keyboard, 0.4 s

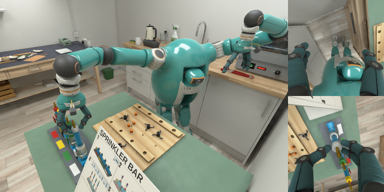R -251 411 426, -8 99 -7, -88 -11 -47, 23, tips 0 -20 144, 12 20 146, -12 20 146. L 486 304 760, 0 100 0, -94 0 -35, 126, tips 0 75 145, 12 -74 147, -12 -74 147. Base. Camera 635, 1 53 84, 100 -2 0

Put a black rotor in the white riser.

R> r7 z9 thumb 0 -3 0
